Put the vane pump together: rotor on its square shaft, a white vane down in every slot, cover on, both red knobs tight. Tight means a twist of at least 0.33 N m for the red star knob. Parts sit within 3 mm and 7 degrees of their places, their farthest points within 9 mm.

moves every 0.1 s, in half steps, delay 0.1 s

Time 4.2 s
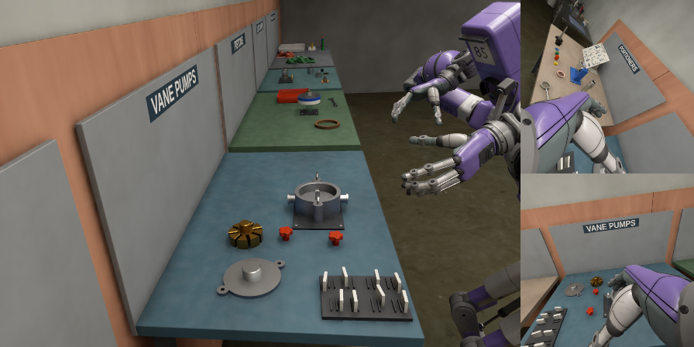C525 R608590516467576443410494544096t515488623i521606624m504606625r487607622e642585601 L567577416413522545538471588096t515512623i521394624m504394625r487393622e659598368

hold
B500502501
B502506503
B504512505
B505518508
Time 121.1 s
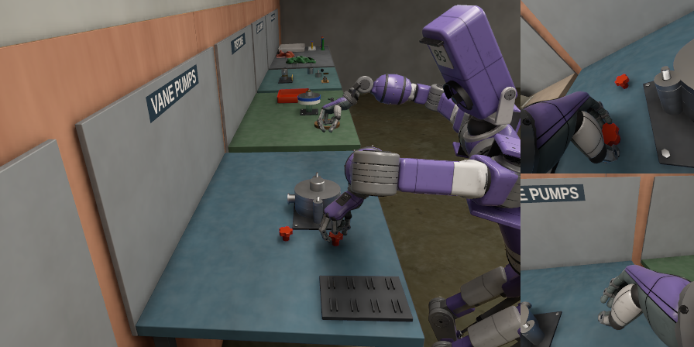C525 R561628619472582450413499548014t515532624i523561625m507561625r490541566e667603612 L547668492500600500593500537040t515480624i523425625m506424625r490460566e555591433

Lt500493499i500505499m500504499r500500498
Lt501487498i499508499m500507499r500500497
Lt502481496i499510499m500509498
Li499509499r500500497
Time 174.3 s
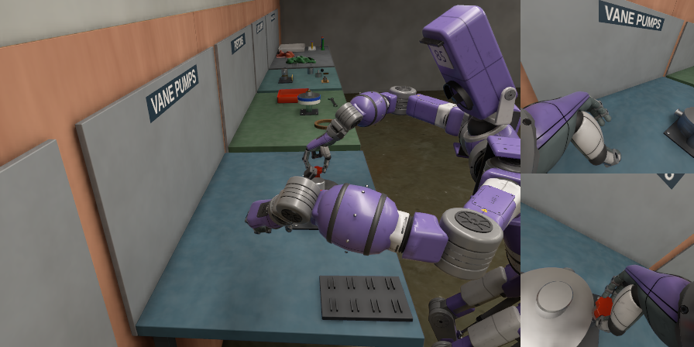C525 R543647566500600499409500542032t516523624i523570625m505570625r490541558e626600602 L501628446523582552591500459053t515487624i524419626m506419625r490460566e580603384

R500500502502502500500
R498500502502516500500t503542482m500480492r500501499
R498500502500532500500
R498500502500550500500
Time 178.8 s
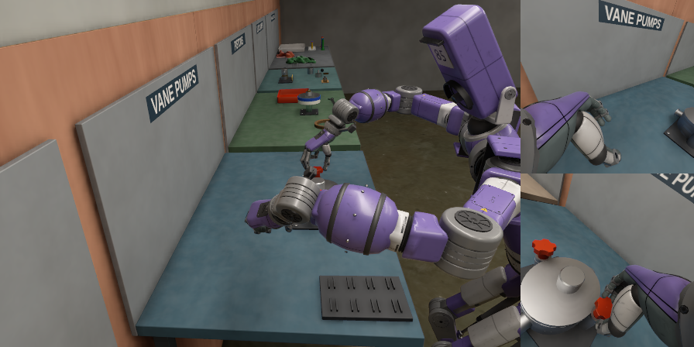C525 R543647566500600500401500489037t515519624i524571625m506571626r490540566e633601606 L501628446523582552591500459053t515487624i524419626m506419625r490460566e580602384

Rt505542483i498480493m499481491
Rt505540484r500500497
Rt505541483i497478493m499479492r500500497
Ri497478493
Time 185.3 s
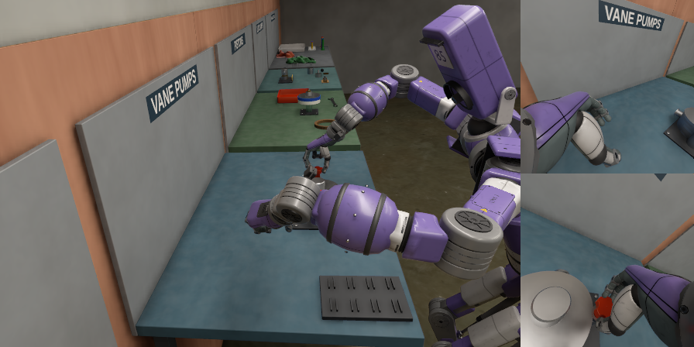C525 R543647566500600500415500553033t515523624i524571625m506571625r490540563e624581597 L501628446523582552591500459053t515487624i524419626m506419625r490460566e580603384

Rt504541483i498479494m499479492r500500497
hold
Rr500501497
Rr500501497
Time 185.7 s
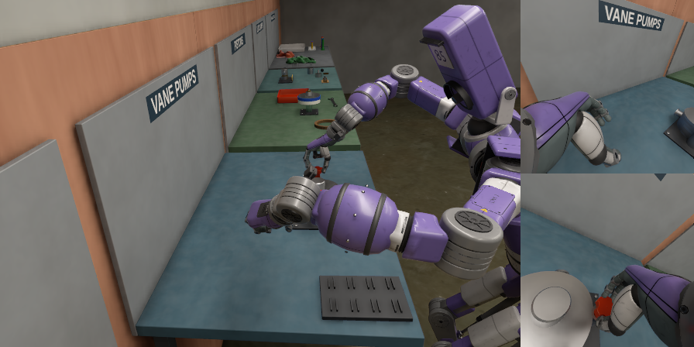C525 R543647566500600500416500554032t515523624i524570625m506570625r490541559e624581597 L501628446523582552591500459053t515487624i524419626m506419625r490460566e580603384

hold
R500500500500502500500
R500502500500516500500m500480492r500501499
R500502500500532500500
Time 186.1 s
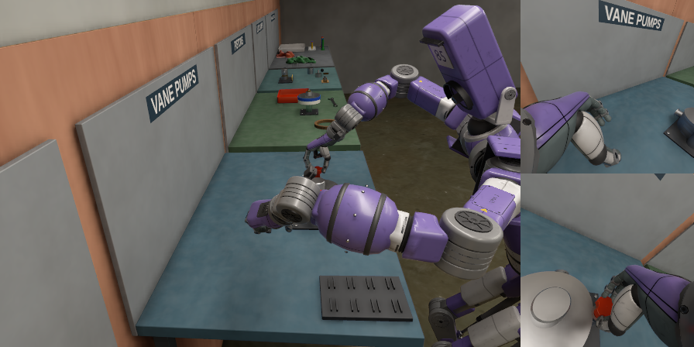C525 R543647566500600500418500557032t515523624i525570625m506571625r490542557e623581596 L501628446523582552591500459053t515487624i524419626m506419625r490460566e580603384

R500502500500552500500
R500502502500568498500t507541483r500501499
R500500502500576498500e445490451
R502500502500576498500t515540483m497477491
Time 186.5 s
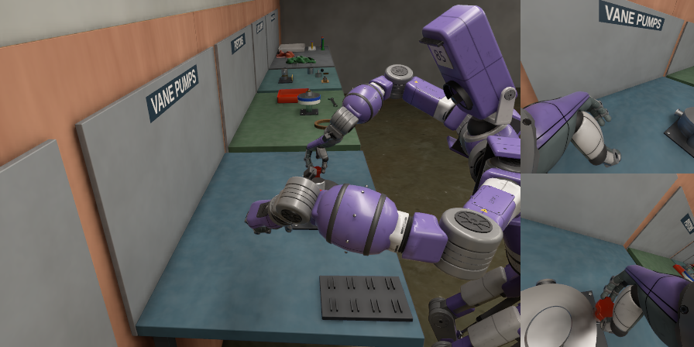C525 R542647565500600500448500585030t505524623i526566625m508573625r490543556e614579589 L501628446523582552591500459053t515487624i524419626m506419625r490460566e580603383

R505500505500564498500t519540483
R507500505500550498500t522540483m497475491
R510500504500530498500
Rt524540482i494484494m499475490
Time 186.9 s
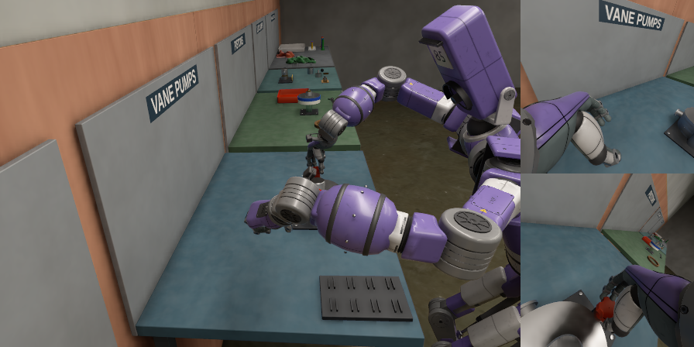C525 R542647565499600500478500598028t503526622i528566625m507573626r490543556e608580583 L501628446523582552591500459053t515487624i524419626m506419625r490460566e580603384

R508500503500508498500
Rt526540482i493483494
hold
Rt517531490i495485495m501481493
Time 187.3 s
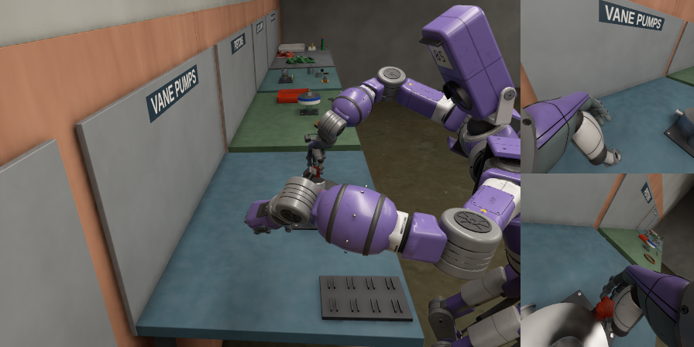C525 R542647565499600500479500598029t506525623i527567625m504573626r490543556e608580583 L501628446523582552591500459053t515487624i524419626m506419625r490460566e580603384

Rt505511498i498495499m501493498
Rt498500500i501500500m500501500
Rt498500499i500501500m499501500
Rt499499499i500501499m499502500
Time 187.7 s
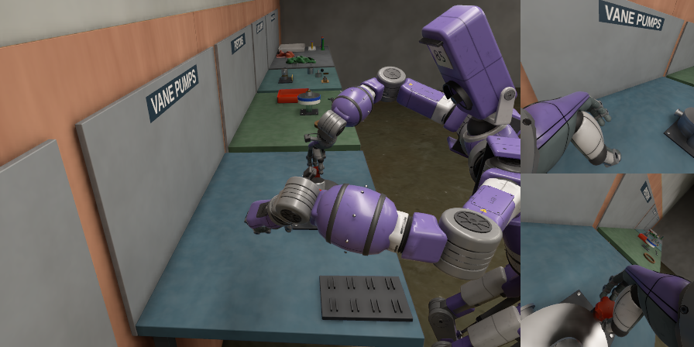C525 R543647565500600500480500598033t505523623i528569625m505574626r490543556e608580583 L501628446523582552591500459053t515487624i524419626m506419625r490460566e580603384

R504502501500502500500t499499499i499501499m500502500
Rt501494500i499504500m500505500r500499502
Rt506489501i499511500m501510499r500499505
R500500500t508491502i497512501m501507500r500497506
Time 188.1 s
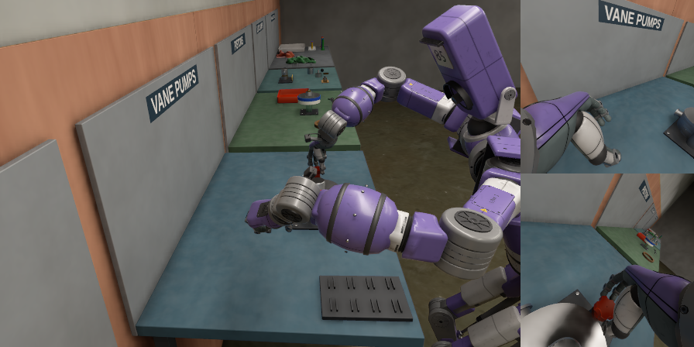C525 R543647566500600500481500598044t506518623i528575625m505579626r490542558e608580583 L501628446523582552591500459053t515487624i524419626m506419625r490460566e580603384

Rt507495501i496506500m501503499r500498506
Rt505499501m501498500r500499505
hold
Rm500498500r500500502
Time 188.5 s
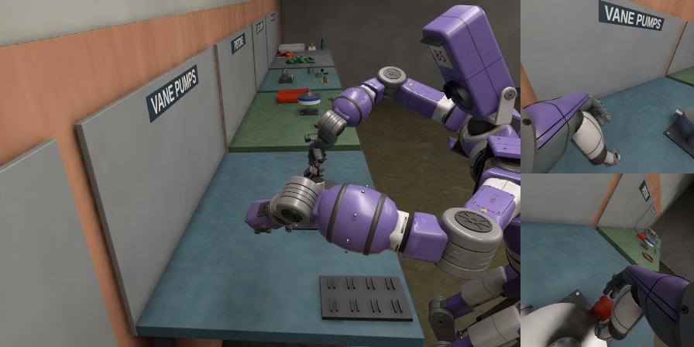C525 R543647566500600500481500598053t514513624i524581625m506581625r490540565e608580583 L501628446523582552591500459053t515487624i524419626m506419625r490460566e580603384

Rt501501500m500499500
Rr500500501
R500498500
R500486500
R502468502500498502500
R507444509497490506500
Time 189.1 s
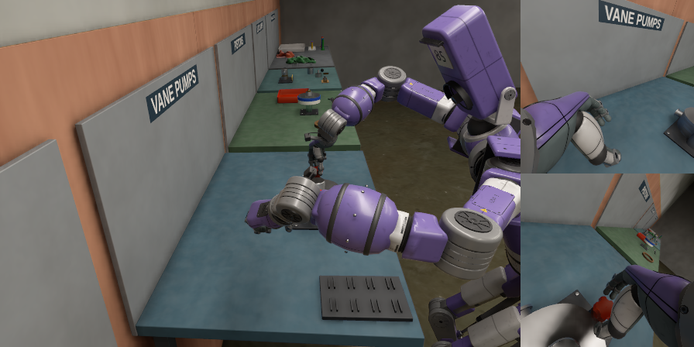C525 R543644566499600500481500598052t515513624i524581625m506581625r490540566e609578583 L501628446523582552591500459053t515487624i524419626m506419625r490460566e580603384

R513430518494484509500
R524432536492478513500
R536446551491472517500
R544462566491468519500e612526583
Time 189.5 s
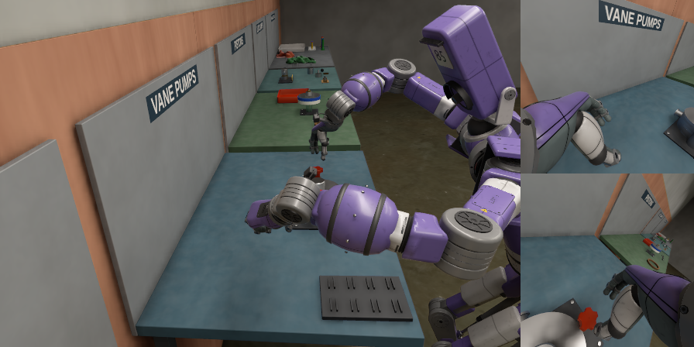C525 R548631572491599495466502594052t515513624i524581625m506581625r490540566e623575593 L501628446523582553591500459053t515487624i524419626m506419625r490460566e580603384

R549476571491470519500e615552580
R551482575491470519500e622564571
R553484575491470519500e627562555
R553490575491472517500
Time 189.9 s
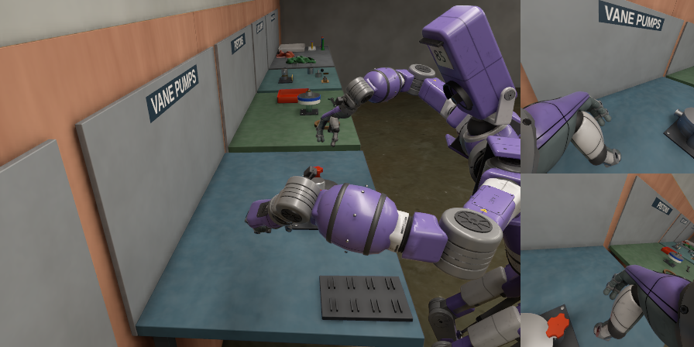C525 R557626587480597485446502584052t515513624i524581625m506581625r490540566e648586608 L501628446523582552591500459053t515487624i524419626m506419625r490460566e580603384

R546496568492476515500
R534506554494482511500
R521508532497490508500
R510506514
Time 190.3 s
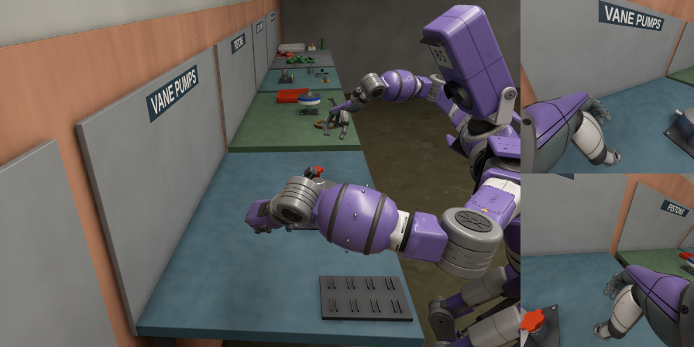C525 R565627598474594478435500576052t515513624i524581625m506581625r490540566e665595611 L501628446523582552591500459053t515487624i524419626m506419625r490460566e580603384

R503502505500498500500
hold
hold
hold
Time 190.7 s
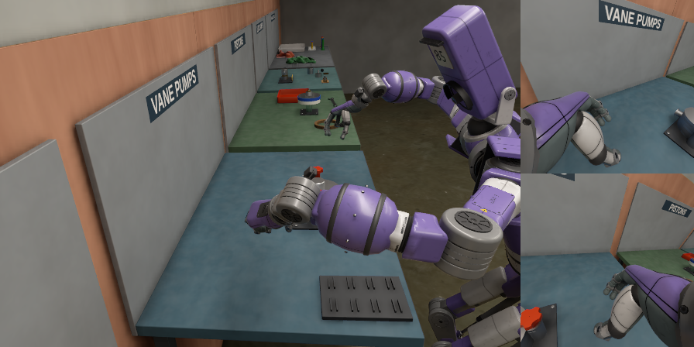C525 R565627598474594478435500576052t515513624i524581625m506581625r490540566e666596611 L501628446523582552591500459053t515487624i524419626m506419625r490460566e580603384

hold
hold
hold
hold
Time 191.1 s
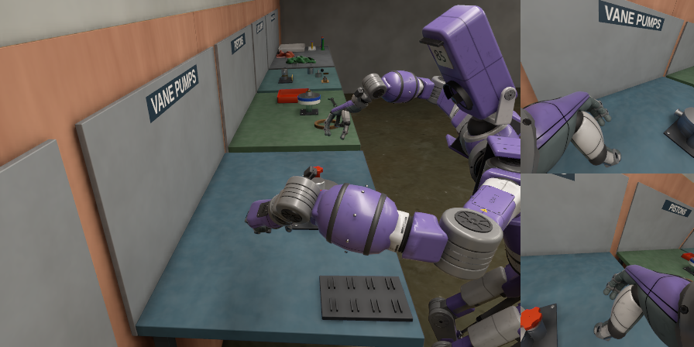C525 R565627598474594478435500576052t515513624i524581625m506581625r490540566e666596611 L501628446523582552591500459053t515487624i524419626m506419625r490460566e580603384

hold
hold
hold
hold
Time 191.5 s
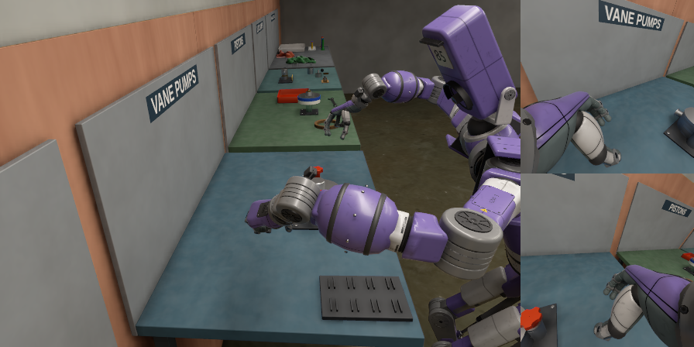C525 R565627598474594478435500576052t515513624i524581625m506581625r490540566e666596611 L501628446523582552591500459053t515487624i524419626m506419625r490460566e580603384

done
